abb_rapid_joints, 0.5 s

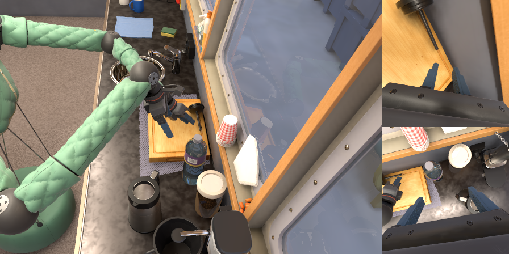R joints 93 55 -72 102 -103 98 44, 836 -362 402, 36 -8 -93, -2 -100 7, 99. L joints 75 16 -79 87 35 -76 -59, 954 -107 139, 68 -6 -73, 54 -62 56, 32. Torso joints 669. Camera 765 -1111 1199, 13 67 -73, 99 -12 7
T_ROB_R: MoveAbsJ [93.2,55.2,-71.7,102.1,-103.0,98.0,44.0], vmax, fine, tool0;
T_ROB_R: g_MoveTo 99.2;
T_ROB_L: MoveAbsJ [74.6,16.2,-79.3,86.5,35.3,-75.6,-58.6], vmax, fine, tool0;
T_ROB_L: g_MoveTo 31.7;
Set_torso [669.2];

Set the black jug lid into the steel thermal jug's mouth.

T_ROB_R: MoveAbsJ [95.8,60.4,-72.1,110.3,-105.5,95.3,5.9], vmax, fine, tool0;
T_ROB_R: g_MoveTo 100.9;
T_ROB_L: MoveAbsJ [71.2,16.5,-73.4,81.9,33.6,-89.0,-35.9], vmax, fine, tool0;
